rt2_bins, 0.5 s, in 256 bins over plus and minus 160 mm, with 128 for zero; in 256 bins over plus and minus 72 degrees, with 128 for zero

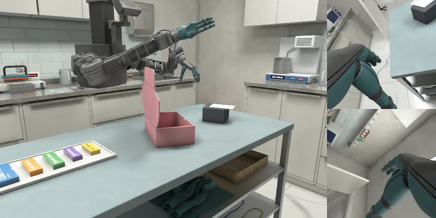R 720 -120 454, 94 -26 22, 19 94 30, 96, tips 15 -12 123, 21 106 124, 4 106 125, -13 107 122. L 489 249 155, 0 0 -100, -100 0 0, 96, tips 15 12 123, 21 -106 124, 4 -106 125, -13 -107 122. Base. Camera 1095 -1265 356, -45 86 -24, 89 46 -1

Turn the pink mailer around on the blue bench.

0 126 110 65 189 183 123 0 128 128 128 128 128 128 128 128 128 128 128 128 128 128 128 128 128 128 0 128 128 128 128 128 128 128 128 128 128 128 128 128 128 128
